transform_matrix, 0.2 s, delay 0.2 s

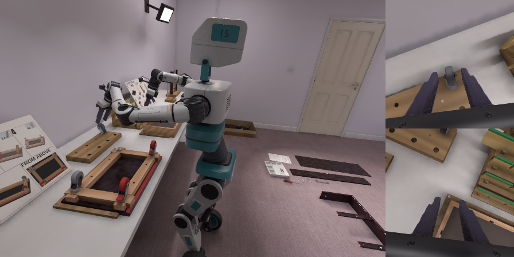R 485 -57 169, 31 15 -94, 43 -90 0, 40. L 700 96 122, 50 -3 -86, -6 -100 0, 49. Base. Camera -173 984 569, 26 -88 -39, -95 -31 6
right matrix: 0.845 0.434 0.311 0.485 0.407 -0.901 0.152 -0.057 0.346 -0.002 -0.938 0.169; gripper: 0.040
left matrix: 0.863 -0.057 0.502 0.700 -0.049 -0.998 -0.029 0.096 0.503 0.000 -0.864 0.122; gripper: 0.049
base: 0.000 0.000 0.000

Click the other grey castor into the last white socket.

right matrix: 0.845 0.434 0.311 0.485 0.407 -0.901 0.151 -0.057 0.346 -0.001 -0.938 0.169
left matrix: 0.864 -0.016 0.503 0.701 -0.014 -1.000 -0.009 0.095 0.503 0.001 -0.865 0.074
